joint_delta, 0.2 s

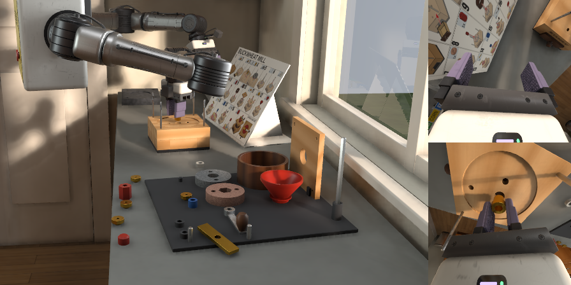R joints 76 32 -91 126 76 -89 68, 371 -78 108, -1 2 -100, 43 -90 -3, 24. L joints 84 47 -85 100 98 -65 -24, 562 165 201, 12 -46 -88, -96 -26 0, 94. Torso joints 353. Base. Camera -142 -1784 563, 34 89 -30, 94 -35 2

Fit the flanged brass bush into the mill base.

R491513508503498521489476 B500500500
